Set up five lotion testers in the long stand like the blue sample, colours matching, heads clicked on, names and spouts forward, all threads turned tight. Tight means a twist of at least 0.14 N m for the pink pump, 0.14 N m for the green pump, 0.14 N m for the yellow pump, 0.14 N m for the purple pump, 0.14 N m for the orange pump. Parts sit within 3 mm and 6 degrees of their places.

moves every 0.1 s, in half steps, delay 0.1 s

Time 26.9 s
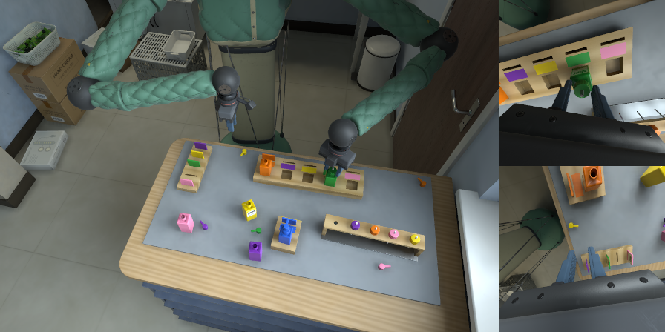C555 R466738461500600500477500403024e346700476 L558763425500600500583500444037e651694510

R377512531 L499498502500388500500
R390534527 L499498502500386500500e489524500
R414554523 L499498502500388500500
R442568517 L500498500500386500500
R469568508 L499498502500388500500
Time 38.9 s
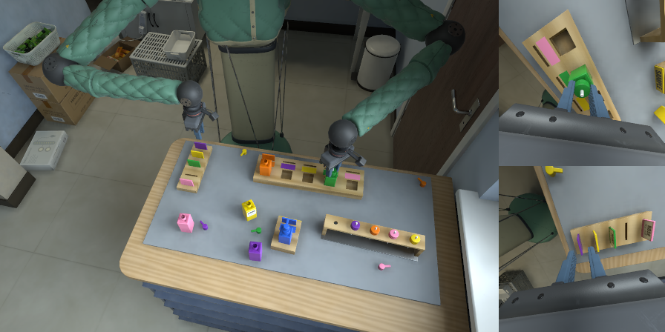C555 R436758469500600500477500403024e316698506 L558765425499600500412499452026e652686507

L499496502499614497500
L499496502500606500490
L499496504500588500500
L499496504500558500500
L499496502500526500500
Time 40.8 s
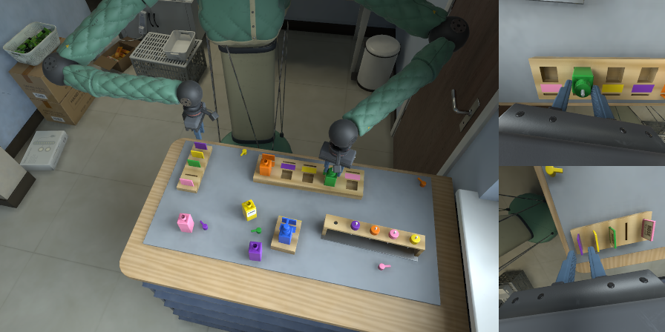C555 R436758469500600500477500403024e316698506 L559765425500600500410500544037e653682506

L497486501
L497470501
L497442501
L499416502500498500500
L503398493500490500500
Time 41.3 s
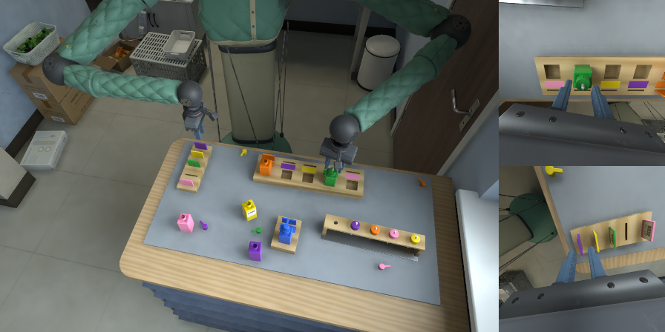C555 R436758469500600500477500403024e316698506 L559756425500600500410500544037e654680506

L509400482500480500500e501466485
L514412469500466500500
L521438456500454500507
L529468438500438500500
L536494422500424500500
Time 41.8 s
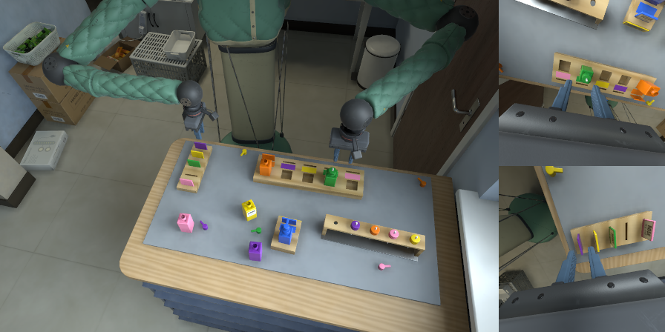C555 R436758469500600500477500403024e316698506 L563736417500600500401500516037e655672504

L541510413500414500500
L544516410500408500500
L544518410501408498500e464518454
L545518408499404497500e459520450
L543518407499406497500e455522449
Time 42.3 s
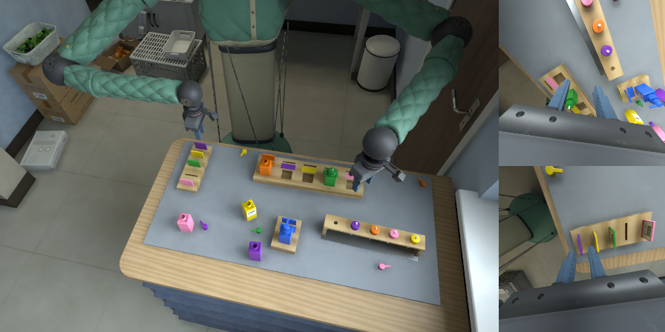C555 R436758469500600500477500403024e316698506 L575739392500600501421500439044e649675497

L540522415498412499500e454524451
L537530424498422499500e454526453
L529542440498438499500e454528457
L518552458498456499500
L511556476499474497500
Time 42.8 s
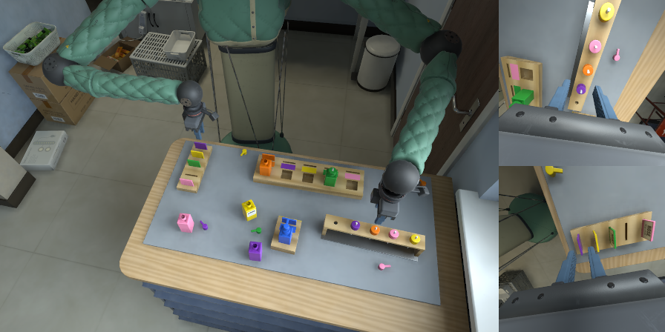C555 R436758469500600500477500403024e316698506 L585749372499600501480500402044e640680487

L505548491499488497500
L501532498498496499500
L497516501
hold
hold
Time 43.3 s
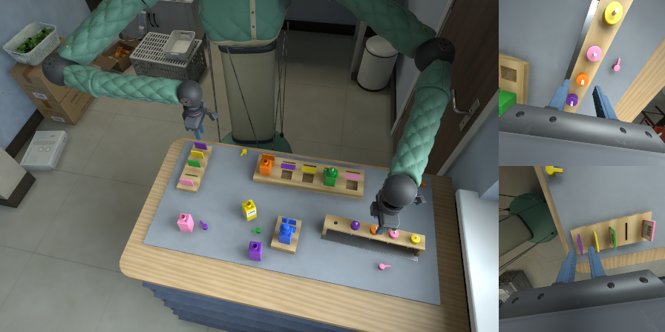C555 R436758469500600500477500403024e316698506 L586759369500600500488500401044e637685485

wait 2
L497512501
L497530501
L497540501
L499540502
L499530504
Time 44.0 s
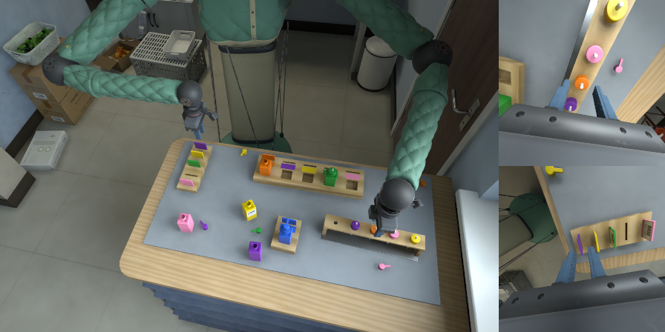C555 R436758469500600500477500403024e316698506 L586764369500600500488500401044e635688485

L499514502500500500479
L499504502
hold
hold
L497496503498500499493
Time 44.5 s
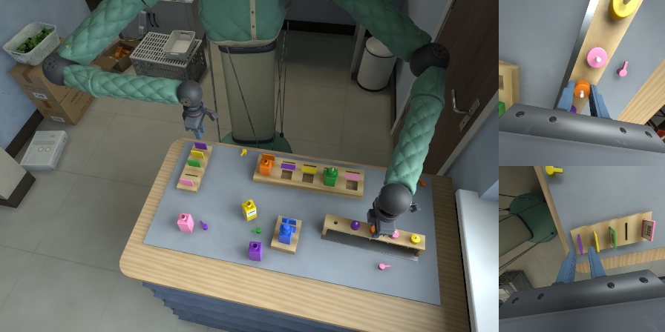C555 R436758469500600500477500403024e316698506 L586769369500600500488500401027e634690485

hold
L499496502500500500500
hold
hold
L497480503
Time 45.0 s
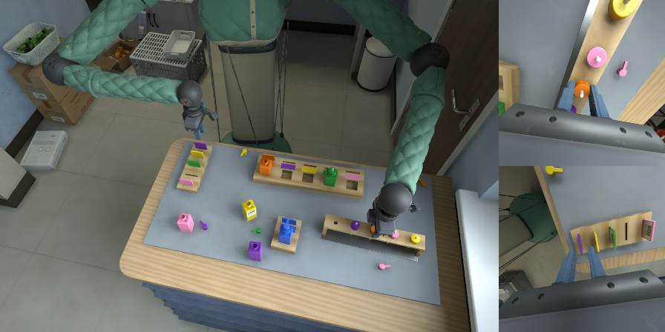C555 R436758469500600500477500403024e316698506 L586769369500600500488500401027e634690485

L497462503
L499446502e497480486
L499442502
L499438502
L497440503
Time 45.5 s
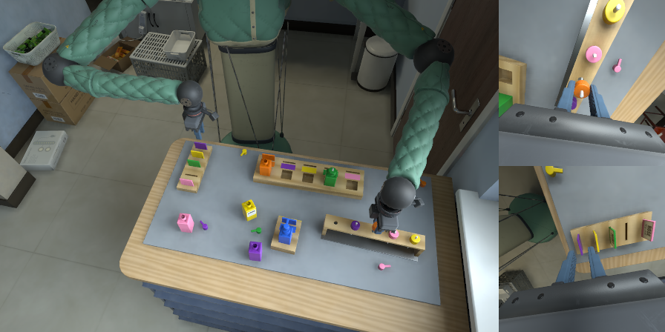C555 R436758469500600500477500403024e316698506 L586760369500600500488500401027e636685485

L497436501
L496436505500498500500
L487438512500488500500
L474448522500472500500
L450458541500450500500
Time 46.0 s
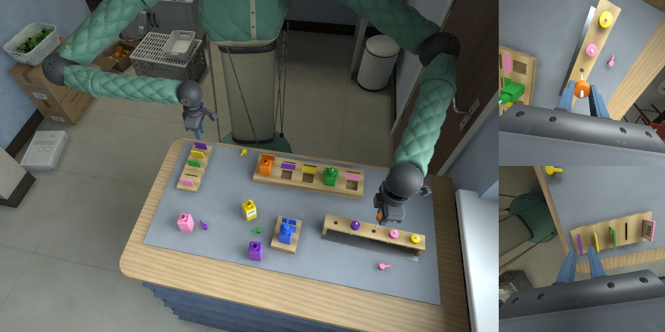C555 R436758469500600500477500403024e316698506 L585744370500600500492500400027e639680485

L432466556500432500500e495504496
L421474562502422501500e493508495
L420478566502416501500e489514494
L417484567502414501500e486522493
L417482567500414500500e483522489
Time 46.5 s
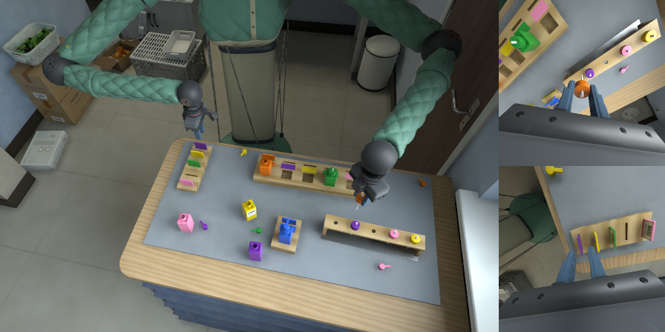C555 R436758469500600500477500403024e316698506 L568737383500600500551500414027e641681488

L416482569500412500500e481526489
L414480570502410501500e479528488
L415482568501410503500e474528484
L414482570500410500500
L414480570500410500500
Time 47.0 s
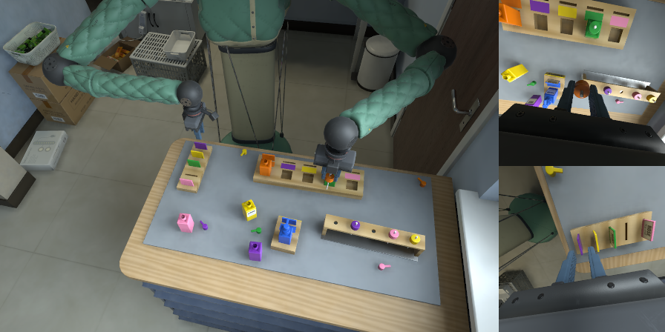C555 R436758469500600500477500403024e316698506 L546732401500600500597500477027e638686487

L414480570502408501500
L416482571502408501500
L416482569500412500500
L416482569500412500500e450538473
L417484567500412500500e447538471
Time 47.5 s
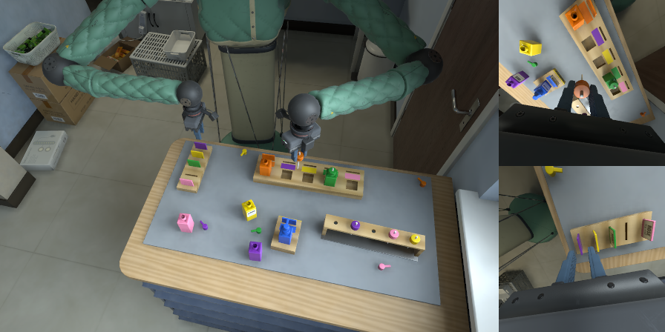C555 R436758469500600500477500403024e316698506 L523728419500600500582500557027e629696483

L417488567500412500500
L422500565499416502500e439552479
L437522553499432502500e459526483
L452546544500446500500e473516488
L471562527500464500500e482524502
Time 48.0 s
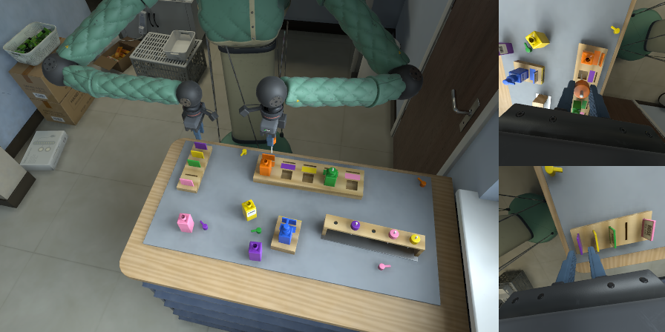C555 R436758469500600500477500403024e316698506 L503728435500600499522500598027e617705477

L485568516502480501500e489534513
L497552507
L500534504499498502500
L501516503
hold
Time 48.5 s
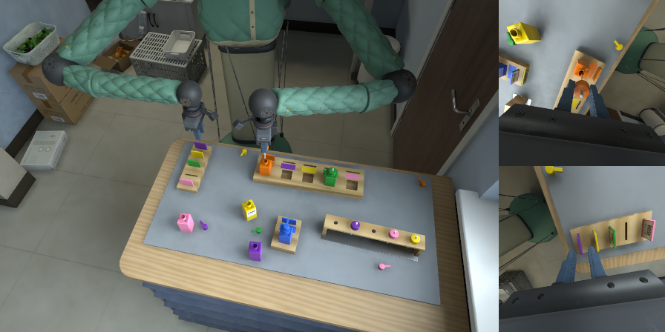C555 R436758469500600500477500403024e316698506 L498743439500600500504500600027e615711480

hold
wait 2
L504498501
hold
L504498501
hold
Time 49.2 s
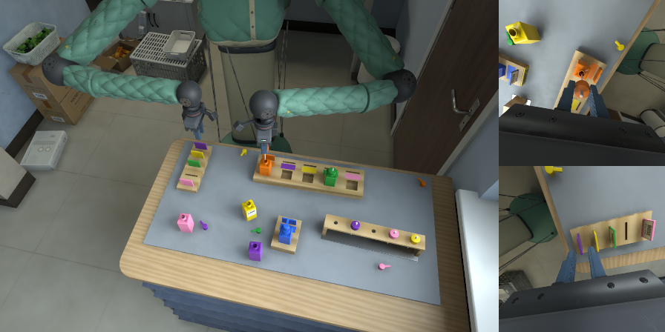C555 R436758469500600500477500403024e316698506 L498744439500600500504500600027e615712480

hold
hold
L501512503
L503530503
L503550503
L503562503
